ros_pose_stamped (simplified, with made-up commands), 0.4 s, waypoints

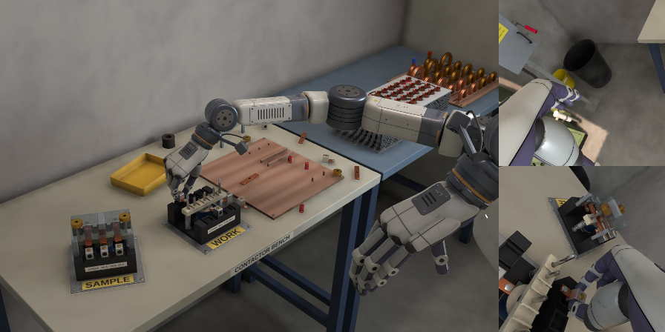R 774 -354 75, 16 -14 -98, 81 59 4, 3, tips 15 34 124, 16 60 125, 7 45 63, -10 43 56, -22 42 51. L 527 337 390, 0 0 -100, -100 0 0, 96, tips 15 12 123, 21 -106 124, 4 -106 125, -13 -107 122, -28 -104 102. Base. Camera 836 895 904, -16 -84 -51, -99 17 3
right_pose: {position: {x: 0.7742, y: -0.3538, z: 0.0752}, orientation: {x: 0.452, y: 0.886, z: -0.027, w: 0.103}}
right_gripper: {position: 0.0031}
right_thumb: {thumb_x: 0.0154, thumb_y: 0.0342, thumb_z: 0.1236}
right_index: {index_x: 0.0158, index_y: 0.0599, index_z: 0.1249}
right_middle: {middle_x: 0.0065, middle_y: 0.0447, middle_z: 0.0628}
right_ring: {ring_x: -0.0104, ring_y: 0.0434, ring_z: 0.0555}
right_little: {little_x: -0.0219, little_y: 0.0415, little_z: 0.0507}
left_pose: {position: {x: 0.5265, y: 0.3368, z: 0.3901}, orientation: {x: 0.707, y: -0.707, z: 0.000, w: 0.000}}
left_gripper: {position: 0.0960}
left_thumb: {thumb_x: 0.0151, thumb_y: 0.0120, thumb_z: 0.1231}
left_index: {index_x: 0.0211, index_y: -0.1057, index_z: 0.1242}
left_middle: {middle_x: 0.0040, middle_y: -0.1062, middle_z: 0.1253}
left_ring: {ring_x: -0.0125, ring_y: -0.1069, ring_z: 0.1215}
left_little: {little_x: -0.0281, little_y: -0.1044, little_z: 0.1022}
base: {forward: 0.0000, left: 0.0000, turn_left: 0.000}

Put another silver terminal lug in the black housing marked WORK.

right_pose: {position: {x: 0.7724, y: -0.3538, z: 0.0708}, orientation: {x: 0.455, y: 0.884, z: -0.032, w: 0.101}}
right_gripper: {position: 0.0000}
right_thumb: {thumb_x: 0.0171, thumb_y: 0.0474, thumb_z: 0.1191}
right_index: {index_x: 0.0177, index_y: 0.0476, index_z: 0.1205}
right_middle: {middle_x: 0.0065, middle_y: 0.0449, middle_z: 0.0635}
right_ring: {ring_x: -0.0101, ring_y: 0.0428, ring_z: 0.0556}
right_little: {little_x: -0.0215, little_y: 0.0415, little_z: 0.0507}
left_pose: {position: {x: 0.5266, y: 0.3368, z: 0.3900}, orientation: {x: 0.707, y: -0.707, z: 0.000, w: 0.000}}
